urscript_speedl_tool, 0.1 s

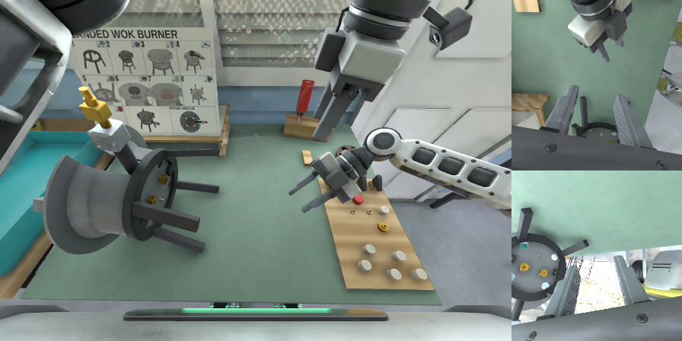R 109 376 203, -75 60 -30, 62 45 -65, 42. L 108 171 235, -13 99 3, -22 0 -98, 44. Base. Head 0 52. Camera 496, 0 79 62, 100 0 0

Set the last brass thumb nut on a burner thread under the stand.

speedl(in_tool([0.053, 0.225, -0.156, -0.84, 0.75, -0.64]), a=5) # right
rq_move(157) # right
speedl(in_tool([0.000, 0.000, 0.000, 0.00, 0.00, 0.00]), a=5) # left
rq_move(153) # left
set_base([0.000, 0.000, 0.00])
set_head([0.00, 0.00])
